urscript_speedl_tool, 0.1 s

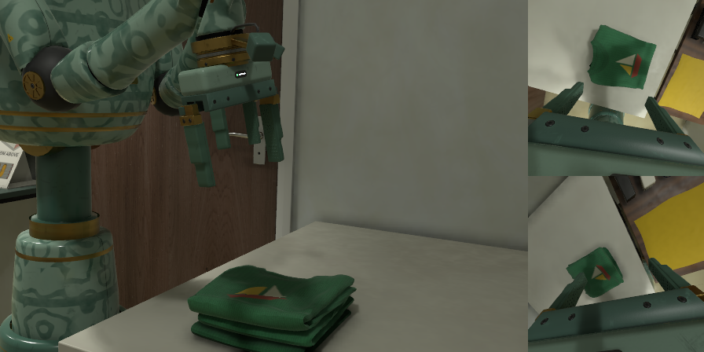R -24 91 700, 19 98 6, -67 18 -72, 110. L -38 84 961, 19 98 -9, -38 -1 -92, 110. Base. Camera 1165, 0 15 99, 100 -3 0

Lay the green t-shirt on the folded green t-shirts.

halt
